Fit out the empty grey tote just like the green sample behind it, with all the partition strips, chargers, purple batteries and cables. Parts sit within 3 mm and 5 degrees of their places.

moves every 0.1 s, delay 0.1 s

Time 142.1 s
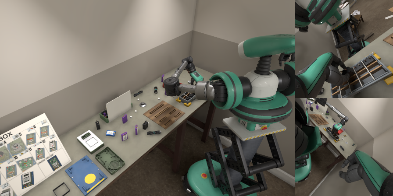C538 R718660536500600502413499550003t515534624i516560625m506543574r490540566l478539560e772674481 L590724555503600499429503570007t517469624i517439626m507455563r490457556l478458551e538678502

L500506500
L500505500
L500505500
L501505500
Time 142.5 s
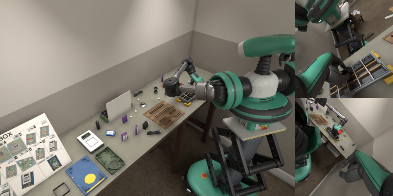C538 R718660536500600502413499550003t515534624i516560625m506543574r490540566l478539560e772674481 L590726555503600499429503570007t517469624i517439626m507455563r490457556l478458551e538678502

L501505499
L500505499
L499505500
L500505500
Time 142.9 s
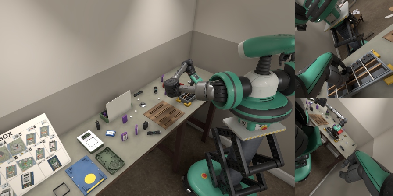C538 R718660536500600502413499550003t515534624i516560625m506543574r490540566l478539560e772674481 L590729555503600499429503570007t517469624i517439626m507455563r490457556l478458551e539679502

L500500500
hold
hold
hold
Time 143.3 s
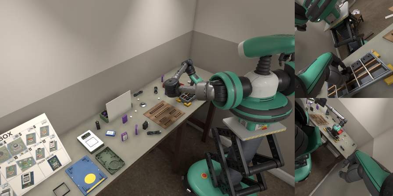C538 R718660536500600502413499550003t515534624i516560625m506543574r490540566l478539560e772674481 L590729555503600499429503570007t517469624i517439626m507455563r490457556l478458551e539680502

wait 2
Lt501487496i501512496
L500500501t500495499i500505499
Lt500501500i500499500
Lt500501500
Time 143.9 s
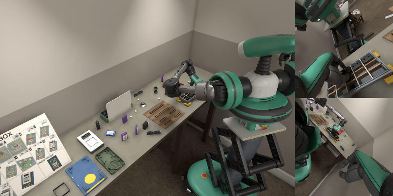C538 R718660536500600502413499550003t515534624i516560625m506543574r490540566l478539560e772674481 L590729555503600499429503570008t517470624i516439626m507455563r490457556l478458551e539680502

Lt500502500i500498500
Lt500502500i500497500
Lt500503500i500496500
Li500496500
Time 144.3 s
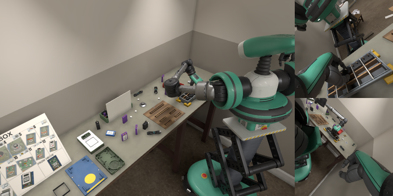C538 R718660536500600502413499550003t515534624i516560625m506543574r490540566l478539560e772674481 L590729555503600499429503570012t517473625i516437626m507455563r490457556l478458551e539680502

Lt501500500i500497500
Lt500499500i500498500m500501503r500502502l500501502
L500498500t499499500i499499500m500501506r500501504
L500488499i499500500m499500507r500502507l501502505
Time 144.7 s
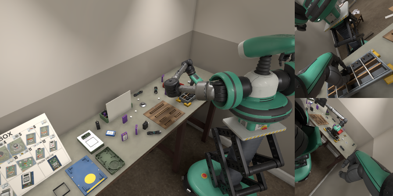C538 R718660536500600502413499550003t515534624i516560625m506543574r490540566l478539560e772674481 L590729555503600499429503570014t517473625i516433626m507456564r490458557l478458552e539680502

L500475500m499500506l500501503
L500461500500496500500t499500500m500500506r500500504l501502504
L501451500500490500500m500501504r500500502l501502503
L499443499499484500500m500500502r500500502l501501503e490479494
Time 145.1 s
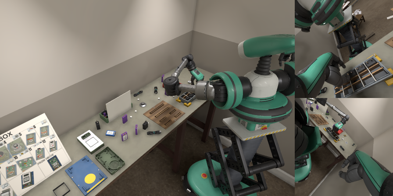C538 R718660536500600502413499550003t515534624i516560625m506543574r490540566l478539560e772674481 L590713556503600500424503565014t515473625i516433626m506456573r490459563l479461557e537675501

L496440497498479500500m500500501e488476491
L482448491498475501500m500500501r500500502
L465461483498473501500r500501501l500500501
L451478477498471500500r500501501
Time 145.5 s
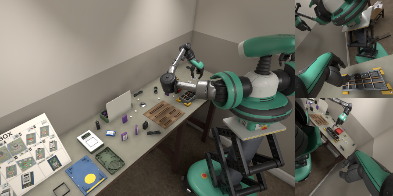C538 R718660536500600502413499550003t515534624i516560625m506543574r490540566l478539560e772674481 L585693553502600499408502539013t515473625i516433626m506457574r490459565l479461559e532668497

L444492473498469500500
L442499472498467500500
L443500473497466500500
L443500473497465500500
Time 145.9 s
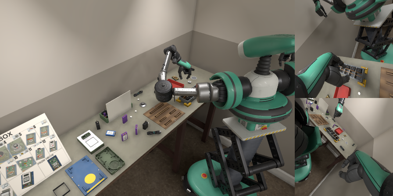C538 R718660536500600502413499550003t515534624i516560625m506543574r490540566l478539560e772674481 L561689542503600497400503493013t515473625i516433626m506457574r490460566l479461559e523663470

L442500473497463500500
L442500473497462499500
L442500472498461498500e515478449
L442500472498460498500
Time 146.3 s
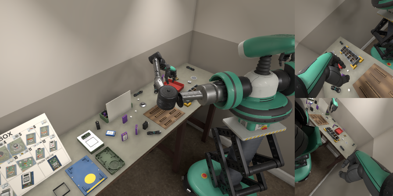C538 R718660536500600502413499550003t515534624i516560625m506543574r490540566l478539560e772674481 L536689530506600495420502440013t515473625i516433626m506457574r490460566l479461559e524652443

L442500472498459499500
L443500473498459499500
L443500472499459498500
L442500472499459497500
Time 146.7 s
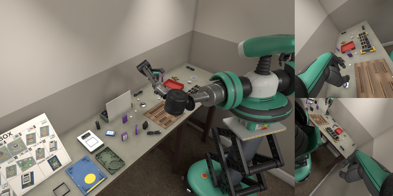C538 R718660536500600502413499550003t515534624i516560625m506543574r490540566l478539560e772674481 L511689519512599498469502405013t515473625i516433626m506457574r490460566l479461559e532645425

L442500472499459497500
L442501472500459498500
L443500472500459498500
L444500472500460498500
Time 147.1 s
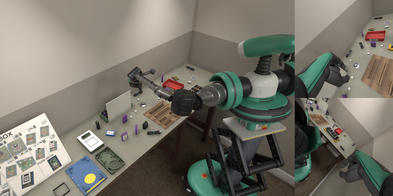C538 R718660536500600502413499550003t515534624i516560625m506543574r490540566l478539560e772674481 L486689507515599506530501405013t515473625i516433626m506457574r490460566l479461559e538639418

L444500473501460498500
L443501473501461499500
L443501473501463499500
L444501474501464499500
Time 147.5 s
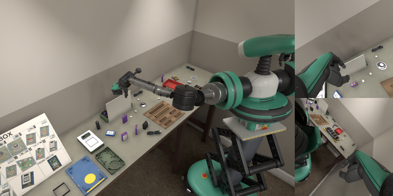C538 R718660536500600502413499550003t515534624i516560625m506543574r490540566l478539560e772674481 L461689495512598516578500438013t515473625i516433626m506457574r490460566l479461559e540633419

L444502474501465499500
L443502474501467500500
L444505475502468500500
L452520479502470500500
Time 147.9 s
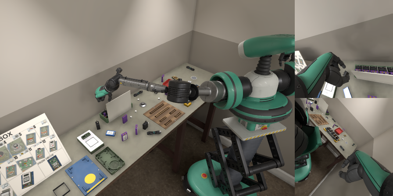C538 R718660536500600502413499550003t515534624i516560625m506543574r490540566l478539560e772674481 L436689483504597522599499484013t515473625i516433626m506457574r490460566l479461559e534632428

L461537484501473500500
L477548492500476500500
L492552498500480500500
L499548502501485501500
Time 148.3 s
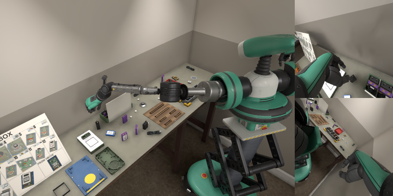C538 R718660536500600502413499550003t515534624i516560625m506543574r490540566l478539560e772674481 L422704477496597524597499522013t515473625i516433626m506457574r490460566l479461559e527641439

L501541503500488501500
L502532502500493500500
L501524501500497500500
L500513501
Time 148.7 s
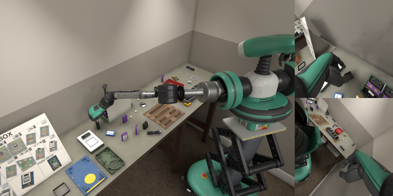C538 R718660536500600502413499550003t515534624i516560625m506543574r490540566l478539560e772674481 L422721478491597524593499536013t515473625i516433626m506457574r490460566l479461559e524648443

hold
L501500500
L501500500
Lt500502500i500498500
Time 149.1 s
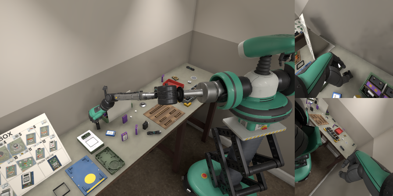C538 R718660536500600502413499550003t515534624i516560625m506543574r490540566l478539560e772674481 L422722478491597524593500536013t515473625i516433626m506457574r490460566l479461559e524649444

L500503499
L501507498
L501510497i499499500
L501512498
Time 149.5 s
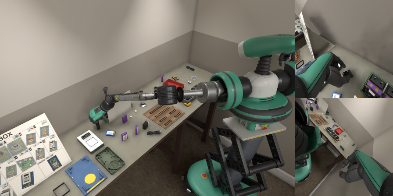C538 R718660536500600502413499550003t515534624i516560625m506543574r490540566l478539560e772674481 L422724477491597524593500536016t515475625i516431626m506457574r490460566l479461559e524649444

L501512499
L501510500499500500500
L500507500
L500506500
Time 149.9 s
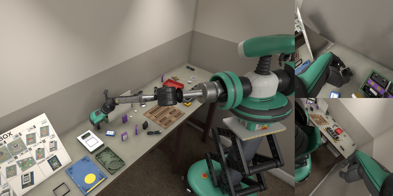C538 R718660536500600502413499550003t515534624i516560625m506543574r490540566l478539560e772674481 L422729477491597523593500536016t515475624i515431626m506457574r490460566l479461559e524652444

hold
hold
hold
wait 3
L499500499
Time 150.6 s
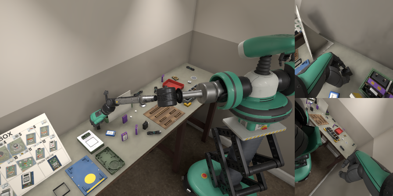C538 R718660536500600502413499550003t515534624i516560625m506543574r490540566l478539560e772674481 L422730477491597523593500536016t515475624i515431626m506457574r490460566l479461559e524653445

hold
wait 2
Lt500494500i500506500
hold
L500499500i501506500
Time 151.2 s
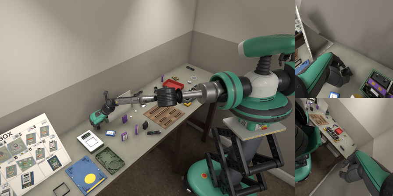C538 R718660536500600502413499550003t515534624i516560625m506543574r490540566l478539560e772674481 L422730477491597523593500536013t515473625i515433626m506457574r490460566l479461559e524653445

Lt500495500i501506500
Lt500500499i500502500
Lt500494498i500507498m500500499r500500499
Lt501487496i502513495m500500497r500500497l501499498
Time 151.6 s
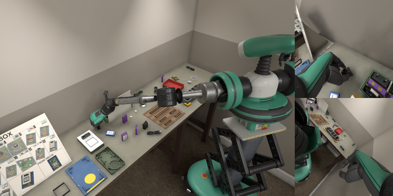C538 R718660536500600502413499550003t515534624i516560625m506543574r490540566l478539560e772674481 L422730477491597523593500536008t515470625i516437626m506457574r490460566l479461559e524653445

Lt502482495i503517494
L500498500m500500497r500500497l501499497
L500493500t502482494m500500497r500500497
L500487500m500500497l500500498
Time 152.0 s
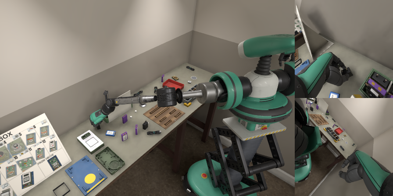C538 R718660536500600502413499550003t515534624i516560625m506543574r490540566l478539560e772674481 L422730477491597523593500536006t515469624i516439625m506456571r490460563l479460557e524653445

L501484500m500500497r500500497l500500498
L501484500
L500485500t502484495m500500497r500499497l500499498
L500488500
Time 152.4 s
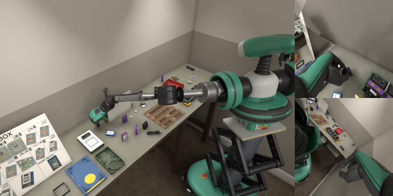C538 R718660536500600502413499550003t515534624i516560625m506543574r490540566l478539560e772674481 L422724477491597523593500536006t515468624i516438626m507456568r490460560l479460555e524649444

L500490500m500500497r500499497l500499498
L500493500
Lm500499498r500499498l500499498
hold
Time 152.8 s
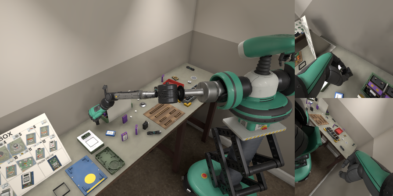C538 R718660536500600502413499550003t515534624i516560625m506543574r490540566l478539560e772674481 L422720477491597523593500536006t515468624i516438626m507456565r490459557l478459552e525647443

hold
L500487500500501500500m500499499r499499499e502490500
L500473499500504500500
L500459498500509500500
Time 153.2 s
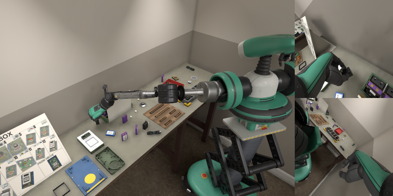C538 R718660536500600502413499550003t515534624i516560625m506543574r490540566l478539560e772674481 L422718477491597523593500536006t515468624i516438626m507455563r490458556l478458551e525645443

L500451499500513500500
L500444499500517500500
L502441500500520500500
L514445505500523500500
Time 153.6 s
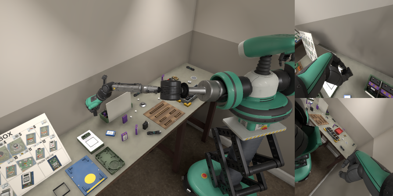C538 R718660536500600502413499550003t515534624i516560625m506543574r490540566l478539560e772674481 L422698477496597524598500518007t515468624i516438626m507454563r490457556l478458551e527639439

L527454513500525500500
L541472521500527500500
L551489527500528500500
L555498529500529500500
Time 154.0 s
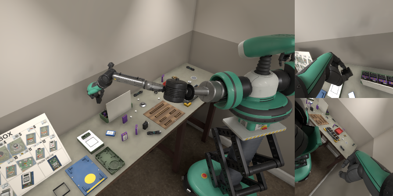C538 R718660536500600502413499550003t515534624i516560625m506543574r490540566l478539560e772674481 L433679482504597524598500482007t515468624i516438626m507454563r490457556l478458551e532633431

L555500529500531499500e513501480
L554501530500533499500e509505485
L555502530500533499500
L555501530501534499500
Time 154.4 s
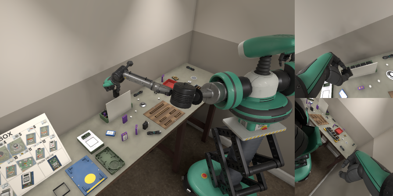C538 R718660536500600502413499550003t515534624i516560625m506543574r490540566l478539560e772674481 L457678494514597520581500441007t515468624i516438626m507454563r490457556l478458551e538633421

L555501530500535499500
L555500531500536499500
L556501532500536499500
L556501532500537499500
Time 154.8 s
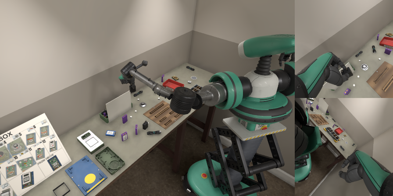C538 R718660536500600502413499550003t515534624i516560625m506543574r490540566l478539560e772674481 L481678506522597511542501409007t515468624i516438626m507454563r490457556l478458551e538638419

L556501531500537499500
L556501531500537499500
L557501531500537499500
L557501531500537499500
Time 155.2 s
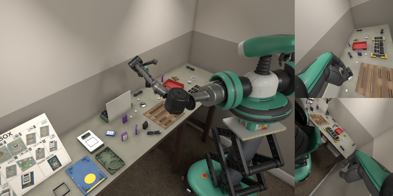C538 R718660536500600502413499550003t515534624i516560625m506543574r490540566l478539560e772674481 L508678520525597496481501402007t515468624i516438626m507454563r490457556l478458551e530645429

L557501531500537499500
L557501531500536499500
L556501531500536499500
L556500530500535500500
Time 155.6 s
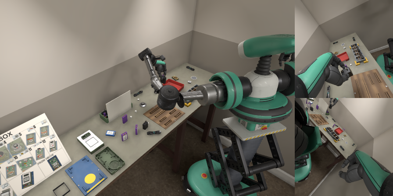C538 R718660536500600502413499550003t515534624i516560625m506543574r490540566l478539560e772674481 L529678531521597485438502422007t515468624i516438626m507454563r490457556l478458551e524652444

L557500530500534500500
L557499529500534499500
L557500529500533499500
L557500529500532499500e520510569
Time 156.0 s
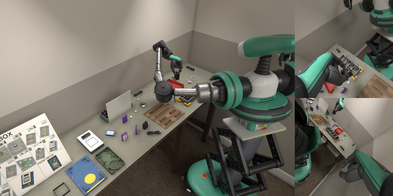C538 R718660536500600502413499550003t515534624i516560625m506543574r490540566l478539560e772674481 L553678543511597477407502464007t515468624i516438626m507454563r490457556l478458551e523663472

L557500529500531500500t503484495e525499565
L557499529501530500500e528486559
L557501528501528499500e532480554
L554509526500526499500e536481548
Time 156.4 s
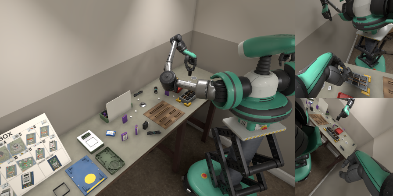C538 R718660536500600502413499550003t515534624i516560625m506543574r490540566l478539560e772674481 L577678556500597474401503510007t516468624i516439626m507454563r490457556l478458551e534663500

L548521523500525500500e537486541
L531538514501524500500e528494527
L514553505501522499500e517507514
L502555500501518499500e509509507
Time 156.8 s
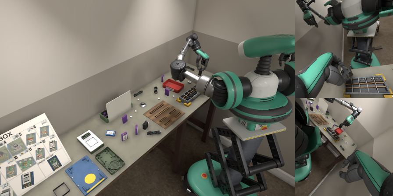C538 R718660536500600502413499550003t515534624i516560625m506543574r490540566l478539560e772674481 L597687565490596476412503547007t517468624i516439626m507454563r490457556l478458551e548657517

L499551498501515500500e507511505
L499542498501511500500e505513503
L499535498500508500500e504513502
L499527498500504500500
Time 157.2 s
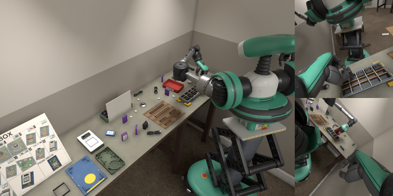C538 R718660536500600502413499550003t515534624i516560625m506543574r490540566l478539560e772674481 L597709564486597479425503566007t517468624i516439626m507454563r490457556l478458551e552662520

L499520499
L499510499
L500503499
hold
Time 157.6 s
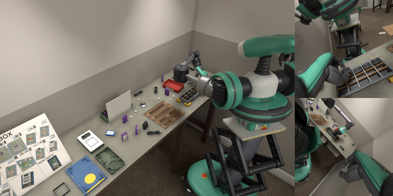C538 R718660536500600502413499550003t515534624i516560625m506543574r490540566l478539560e772674482 L597718564485597479428504569007t517468624i516439626m507454563r490457556l478458551e553666520

hold
hold
L500500500500501497500
L500500499500501495500
